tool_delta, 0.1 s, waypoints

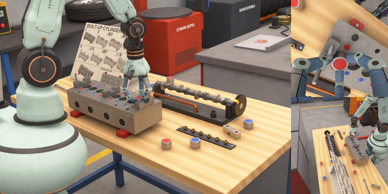R -57 528 1288, 0 100 0, -72 0 70, 30, tips 0 -22 146, 20 12 146, -20 12 146. Base. Camera 655, -2 38 92, 100 6 0

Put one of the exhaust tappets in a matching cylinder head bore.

R500500500500500500506t500496500i504502500m497502500 B500500500
